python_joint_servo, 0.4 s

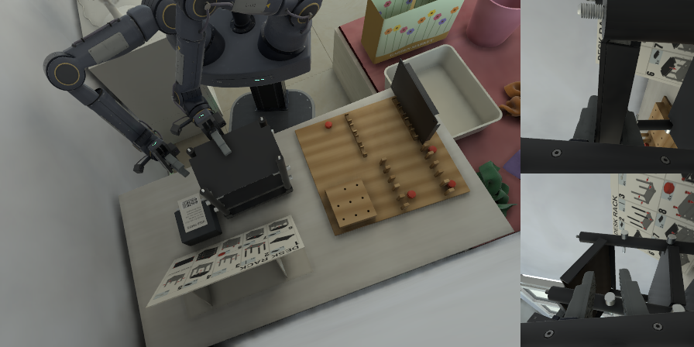R joints 41 67 10 102 86 78 82, 508 -159 191, 58 78 22, 25 9 -96, 26. L joints -58 70 -10 100 -89 86 -118, 486 1 266, 80 59 -11, -11 -4 -99, 18. Torso joints 581. Base. Camera 853 252 1092, -34 -17 -93, -5 98 -17
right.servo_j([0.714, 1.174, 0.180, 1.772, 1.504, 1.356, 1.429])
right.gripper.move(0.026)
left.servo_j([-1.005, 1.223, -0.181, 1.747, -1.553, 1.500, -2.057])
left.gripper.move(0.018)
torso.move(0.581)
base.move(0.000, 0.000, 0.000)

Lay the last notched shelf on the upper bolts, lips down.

left.servo_j([-1.009, 1.251, -0.187, 1.741, -1.556, 1.513, -2.032])
left.gripper.move(0.000)
